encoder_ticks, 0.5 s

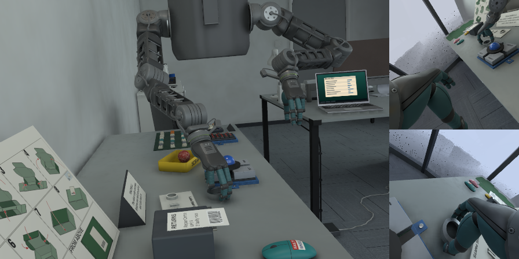R joints 46 4 -41 42 29 -43 3, 701 -77 15, 0 0 -100, 93 36 0, 59, tips 15 9 125, 24 83 125, 6 83 125, -10 40 66. L joints 7 61 -39 136 16 -73 62, 400 224 132, 1 0 -100, -100 -1 -1, 88, tips 15 5 124, 24 -98 125, 6 -99 125, -10 -40 66. Torso joints 434. Base. Camera 1637 -165 391, -98 4 -21, 6 100 -8
2571,2090,1581,2522,2381,1559,2081,59,15,9,125,24,83,125,6,83,125,-10,40,66,2128,2741,1600,3593,2229,1221,2759,88,15,5,124,24,-98,125,6,-99,125,-10,-40,66,434,0,0,2048

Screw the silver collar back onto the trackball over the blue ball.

2571,2090,1581,2522,2381,1559,2081,39,16,23,124,23,74,126,6,75,125,-10,41,64,2128,2741,1600,3593,2229,1221,2759,88,15,5,124,24,-99,125,6,-100,125,-10,-40,66,434,0,0,2048
